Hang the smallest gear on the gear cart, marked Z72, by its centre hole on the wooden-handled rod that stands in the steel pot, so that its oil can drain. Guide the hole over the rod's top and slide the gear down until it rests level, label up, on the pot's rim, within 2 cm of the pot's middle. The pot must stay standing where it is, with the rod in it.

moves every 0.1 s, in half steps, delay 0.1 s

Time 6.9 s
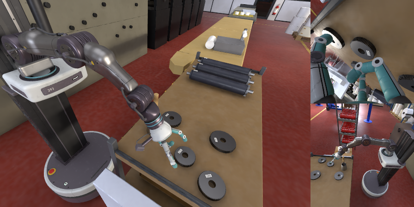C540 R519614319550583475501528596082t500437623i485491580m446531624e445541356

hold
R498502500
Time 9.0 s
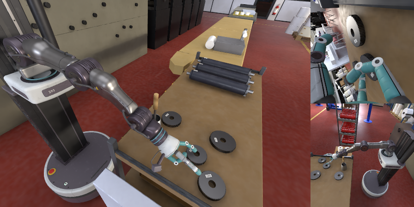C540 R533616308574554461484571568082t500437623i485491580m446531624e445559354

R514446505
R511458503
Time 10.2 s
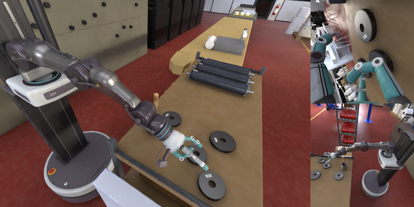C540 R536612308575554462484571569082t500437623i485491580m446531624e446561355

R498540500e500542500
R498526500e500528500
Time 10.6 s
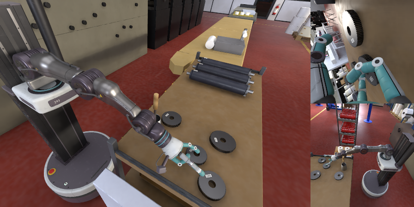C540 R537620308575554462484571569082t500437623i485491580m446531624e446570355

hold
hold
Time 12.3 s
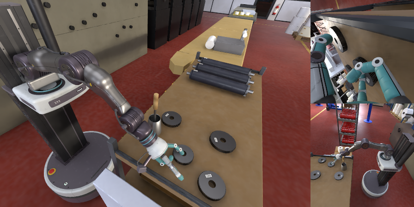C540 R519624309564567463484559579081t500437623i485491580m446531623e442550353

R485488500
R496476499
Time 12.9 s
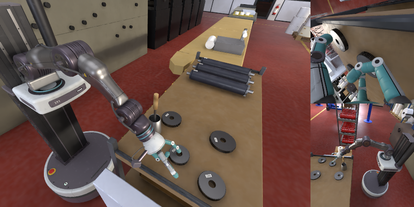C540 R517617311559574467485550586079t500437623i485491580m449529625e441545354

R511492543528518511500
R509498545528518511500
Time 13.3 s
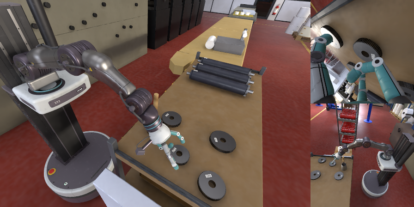C540 R519616319550583475493532594081t500437623i485491580m447531623e443547357

R502500516507506504500
Rm499500500
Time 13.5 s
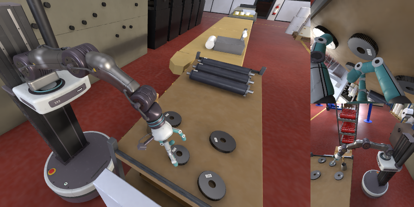C540 R520616322546586478496526596081t500437623i485491580m446531623e444550358

hold
hold
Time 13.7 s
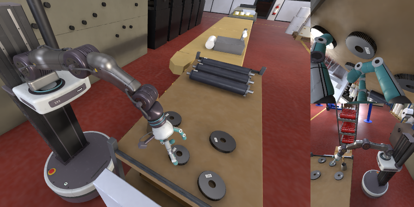C540 R520616323545587479497525597081t500437623i485491580m446531623e444550358

R502516500
R504532501
R502538501500498500500
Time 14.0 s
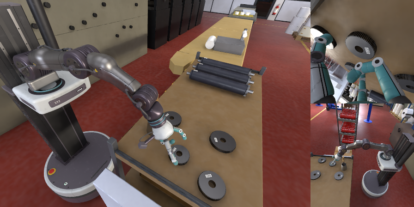C540 R521618323545587479497525597082t500437623i485491580m446531623e445552358

R500534500
R498526500
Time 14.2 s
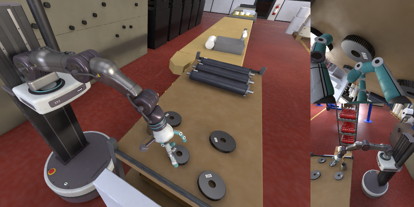C540 R521623323545587479496525597082t500437623i485491580m446531623e446556358

R498518500
R498508499
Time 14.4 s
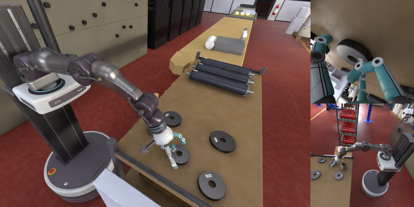C540 R521625323545587479496525597082t500437623i485491580m446531623e446557358

hold
hold
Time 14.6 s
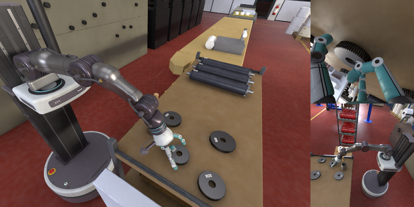C540 R521626323545587479496525597082t500437623i485491580m446531623e446558358

hold
Rt500505500m512493501
Rt500519504m524486503
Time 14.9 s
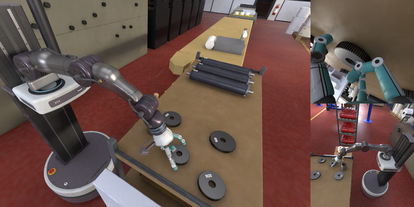C540 R521626323545587479496525597079t500439623i485491580m448530623e446558358

Rt500521503m520488503
Rt500517502m517490503
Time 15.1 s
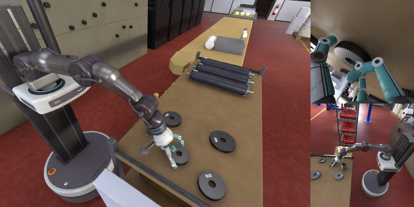C540 R522626323546587479496525597066t500448626i485491580m456525625e446558358

Rt500513500m518490501
Rt500515500m519489501
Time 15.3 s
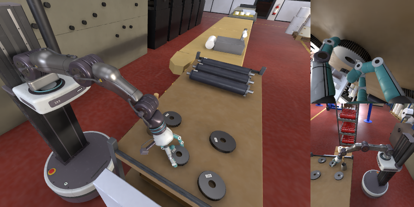C540 R521626323546587479496525597065t500450626i485491580m457525626e446558358

Rt500517500
hold
hold
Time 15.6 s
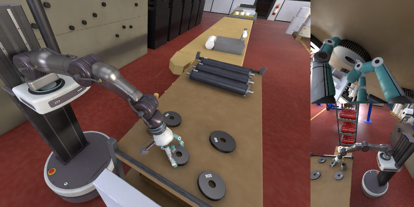C540 R521626323546586479496525597064t500451626i485491580m457525627e446558358

R499482496
R502460491
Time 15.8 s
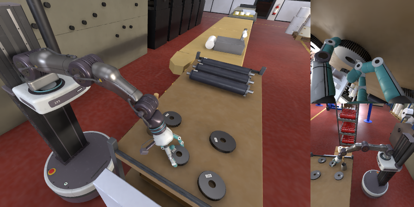C540 R521626323546586479496525597064t500451626i485491580m456525627e446558358

R504428491500502500500
R499400496
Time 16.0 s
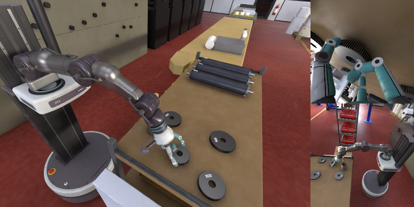C540 R522623323545587479496525597064t500452627i485491580m456525627e446557358

R493390504500500498500
R486394510
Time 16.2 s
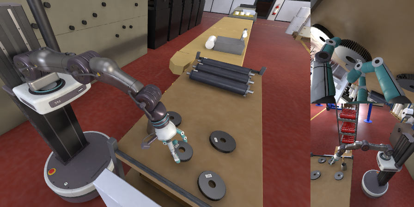C540 R522613322545587479496525597064t500452627i485491580m456525627e445554358

R480400520500498498500
R476402527500496498500
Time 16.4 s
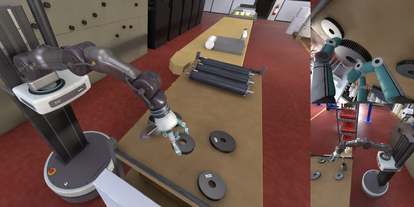C540 R521600324545587479496525597064t500452627i485491580m456525627e442542360

R471406532500496500500
R466410538500496500500
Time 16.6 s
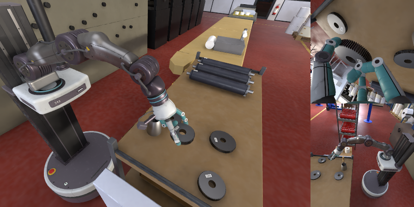C540 R519592326546587480495525597064t500452627i485491580m456525627e441538361

R461414543500494498500
R459420548500494498500
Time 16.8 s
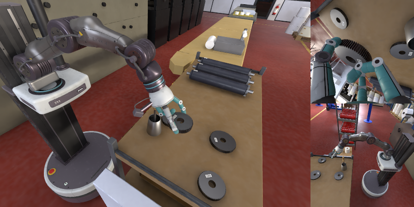C540 R516583330546587481494525597064t500452627i485491580m456525627e437530364

R459432548500494500500
R462446545500494500500
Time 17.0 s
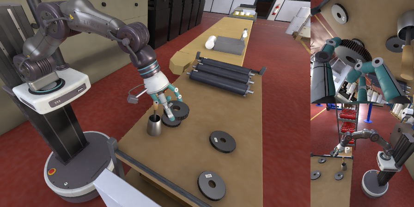C540 R512575335547587481492525596064t500452627i485491580m456525627e432522367

R468462537500494500500
R476476527
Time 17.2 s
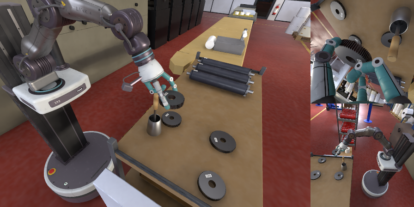C540 R508569340547587483489525596064t500452627i485491580m456525627e428516370

R487486514
hold
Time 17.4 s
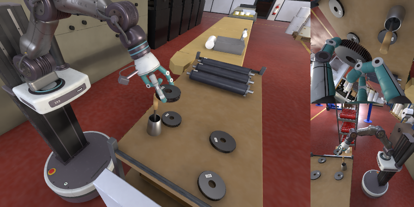C540 R506567343547587483488525596064t500452627i485491580m456525627e425513372

hold
hold
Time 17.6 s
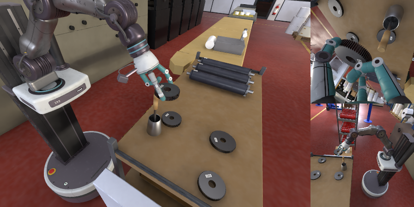C540 R505566344547587484488525596064t500452627i485491580m456525627e425513372

R478500520500496498500
R462504539500494498500
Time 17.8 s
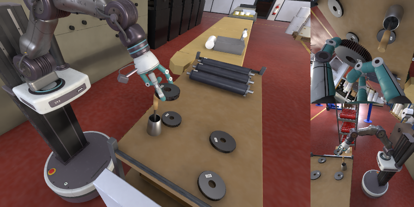C540 R505566344547587484488525596064t500452627i485491580m456525627e425513372

R459514541500492498500
R466524536
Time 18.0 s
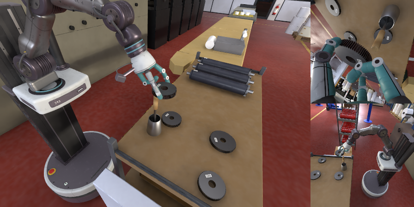C540 R502567348547587485485525596064t500452627i485491580m456525627e421510374

R479528522500496500500
R490520509
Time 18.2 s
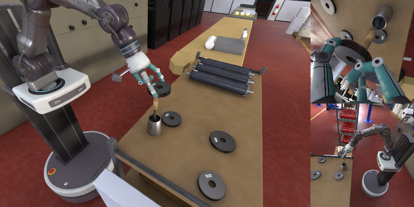C540 R498570352548587485483525595064t500452627i485491580m456525627e418507376

R494510501
hold
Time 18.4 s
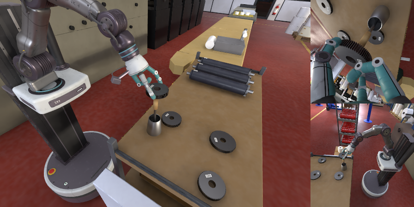C540 R498573353548587486482525595064t500452627i485491580m456525627e418507377

hold
hold
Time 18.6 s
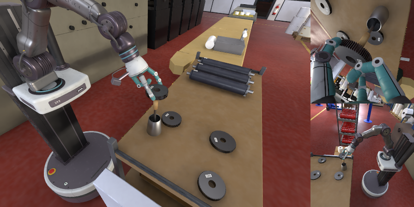C540 R497574353548587486482525595064t500452627i485491580m456525627e418507377

hold
hold
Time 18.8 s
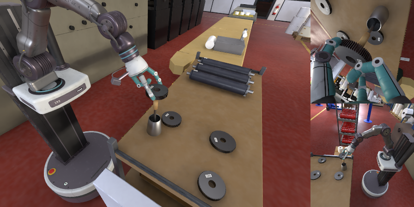C540 R497574353548587486482525595064t500452627i485491580m456525627e418507377

hold
R498498499
R498502499
R496504499
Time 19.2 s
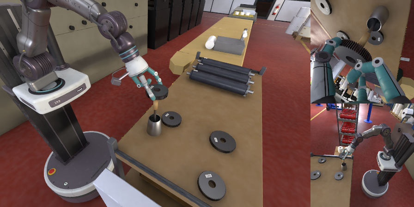C540 R498574353548587486482525595064t500452627i485491580m456525627e418507377

R496506499
R496508499
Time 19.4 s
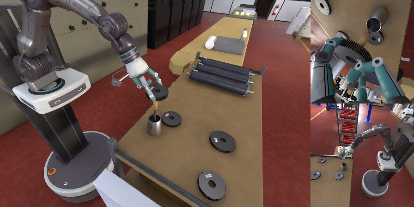C540 R498575353548587486482525595064t500452627i485491580m456525627e418507377

R496496499
hold
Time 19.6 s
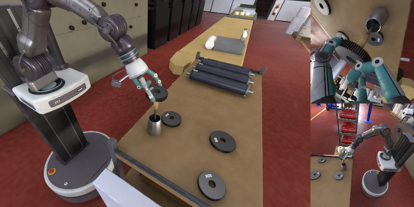C540 R497576353548587486482525595064t500452627i485491580m456525627e418508377

hold
hold
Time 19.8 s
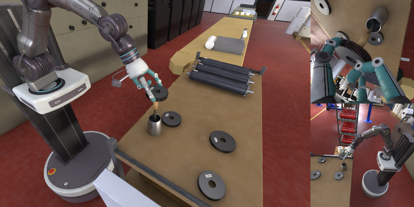C540 R498575353548587486482525595064t500452627i485491580m456525627e418507377

hold
hold
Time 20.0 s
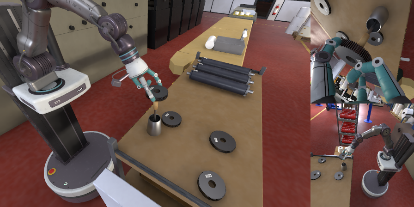C540 R498575353548587486482525595064t500452627i485491580m456525627e418507377

hold
R496498499
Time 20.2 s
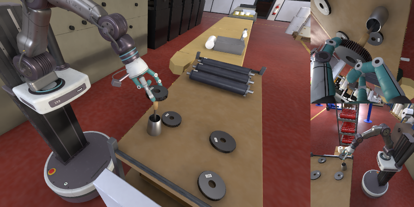C540 R498575353548587486482525595064t500452627i485491580m456525627e418507377

R496500499
R496502499
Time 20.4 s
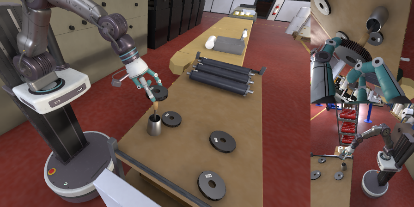C540 R498575353548587486482525595064t500452627i485491580m456525627e418507377

R498504499
hold
